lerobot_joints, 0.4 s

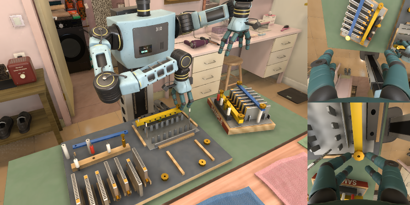R joints 67 22 -77 113 -109 97 95, 368 1 74, 1 8 -100, -99 14 0, 31, tips 18 -24 131, 19 24 132, -19 23 131, -19 -23 131. L joints 115 60 -87 110 -69 109 -36, 407 247 291, 0 0 -100, 0 -100 0, 112, tips 19 66 131, 19 -66 131, -19 -66 131, -19 66 131. Torso joints 728. Base. Camera 964 -510 607, -71 43 -56, 53 85 -3
{"right_j1.pos": 67.2, "right_j2.pos": 22.2, "right_j3.pos": -76.5, "right_j4.pos": 113.0, "right_j5.pos": -108.5, "right_j6.pos": 97.5, "right_j7.pos": 94.6, "right_grip.pos": 28, "right_thumb_x.pos": 18.4, "right_thumb_y.pos": -23.6, "right_thumb_z.pos": 130.9, "right_index_x.pos": 18.6, "right_index_y.pos": 24.1, "right_index_z.pos": 131.5, "right_middle_x.pos": -18.6, "right_middle_y.pos": 23.3, "right_middle_z.pos": 130.9, "right_ring_x.pos": -18.6, "right_ring_y.pos": -23.1, "right_ring_z.pos": 131.0, "left_j1.pos": 115.0, "left_j2.pos": 60.3, "left_j3.pos": -86.6, "left_j4.pos": 110.3, "left_j5.pos": -68.9, "left_j6.pos": 108.8, "left_j7.pos": -36.1, "left_grip.pos": 100, "left_thumb_x.pos": 18.6, "left_thumb_y.pos": 66.1, "left_thumb_z.pos": 131.0, "left_index_x.pos": 18.6, "left_index_y.pos": -66.1, "left_index_z.pos": 131.0, "left_middle_x.pos": -18.6, "left_middle_y.pos": -66.1, "left_middle_z.pos": 131.0, "left_ring_x.pos": -18.6, "left_ring_y.pos": 66.1, "left_ring_z.pos": 131.0, "t1.pos": 728.1, "forward.pos": 0.0, "left.pos": 0.0, "turn_left.pos": 0.0}

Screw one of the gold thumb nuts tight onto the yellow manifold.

{"right_j1.pos": 71.3, "right_j2.pos": 23.2, "right_j3.pos": -80.3, "right_j4.pos": 113.2, "right_j5.pos": -101.3, "right_j6.pos": 95.8, "right_j7.pos": 34.8, "right_grip.pos": 28, "right_thumb_x.pos": 18.3, "right_thumb_y.pos": -23.6, "right_thumb_z.pos": 130.9, "right_index_x.pos": 18.6, "right_index_y.pos": 23.8, "right_index_z.pos": 131.5, "right_middle_x.pos": -18.6, "right_middle_y.pos": 23.4, "right_middle_z.pos": 130.8, "right_ring_x.pos": -18.6, "right_ring_y.pos": -22.6, "right_ring_z.pos": 131.1, "left_j1.pos": 115.0, "left_j2.pos": 60.3, "left_j3.pos": -86.6, "left_j4.pos": 110.3, "left_j5.pos": -68.9, "left_j6.pos": 108.8, "left_j7.pos": -36.1, "left_grip.pos": 100, "left_thumb_x.pos": 18.6, "left_thumb_y.pos": 66.1, "left_thumb_z.pos": 131.0, "left_index_x.pos": 18.6, "left_index_y.pos": -66.1, "left_index_z.pos": 131.0, "left_middle_x.pos": -18.6, "left_middle_y.pos": -66.1, "left_middle_z.pos": 131.0, "left_ring_x.pos": -18.6, "left_ring_y.pos": 66.1, "left_ring_z.pos": 131.0, "t1.pos": 728.1, "forward.pos": 0.0, "left.pos": 0.0, "turn_left.pos": 0.0}
